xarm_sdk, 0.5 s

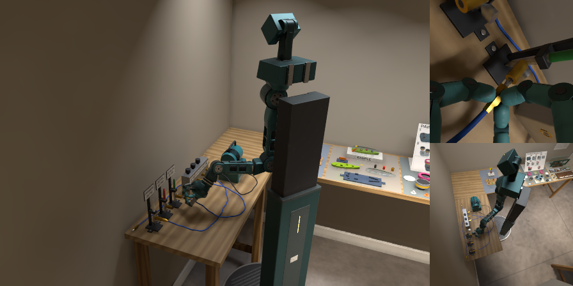R 257 374 902, 60 42 -68, 78 -51 37, 9, tips 0 -16 136, 7 4 135, -12 7 136. Base. Camera -1116 1014 1930, 78 -46 -43, -50 -86 1
arm.set_servo_cartesian([256.9, 373.8, 902.3, 151.4, -39.6, 75.7])
arm.set_gripper_position(53)
arm.move_thumb(0.0, -16.4, 136.1)
arm.move_index(7.1, 4.1, 135.3)
arm.move_middle(-12.2, 7.1, 136.4)
base.move(0.0, 0.0, 0.0)

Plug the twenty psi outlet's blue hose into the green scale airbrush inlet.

arm.set_servo_cartesian([263.5, 378.8, 902.8, 151.3, -39.6, 75.8])
arm.set_gripper_position(0)
arm.move_thumb(0.0, -8.2, 129.9)
arm.move_index(5.3, 3.4, 135.0)
arm.move_middle(-2.3, -1.9, 126.4)
base.move(-0.1, 0.0, 0.0)
